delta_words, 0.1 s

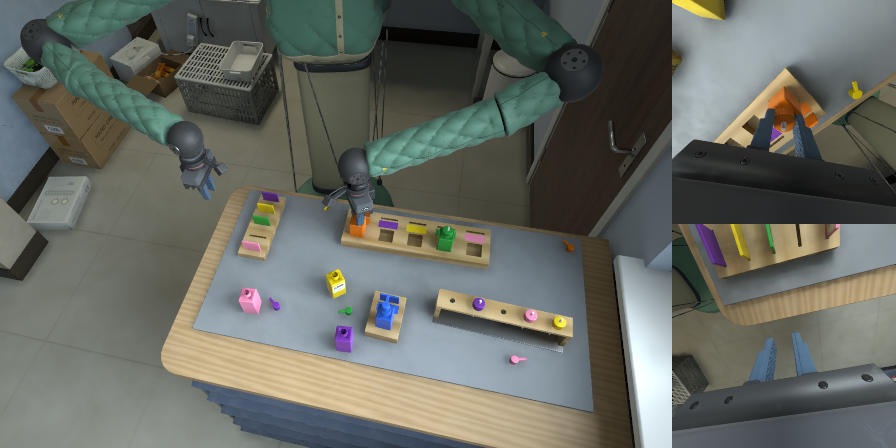R -417 1019 827, 0 100 0, -22 0 -98, 24. L 4 1048 744, 0 100 0, -34 0 94, 27. Base. Camera 1159, -4 82 57, 100 5 0

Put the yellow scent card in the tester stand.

R right 24 up 15 tipaway 0 L near 1 cw 1 open 15 B500500500
